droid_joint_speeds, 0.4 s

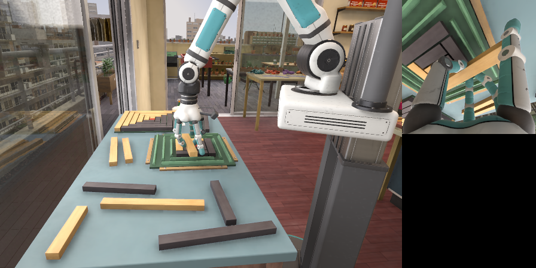R joints -17 29 124 1 27 -13, 466 126 74, 0 0 -100, 87 49 0, 25, tips 0 -20 146, 95 -31 143, 11 17 146, -11 17 146, -93 -30 144. Torso joints 733. Base. Camera 180 906 424, 27 -89 -36, -95 -30 3

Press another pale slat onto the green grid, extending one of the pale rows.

[0.31, 0.28, -0.51, -0.04, 0.23, -0.10, 0.94, 0.000, 0.000, 0.000, 0.000, 0.000, 0.000, 0.004, -0.001, 0.000, -0.003, -0.003, 0.000, 0.000, 0.000, 0.000, 0.000, 0.000, 0.000, 0.000]
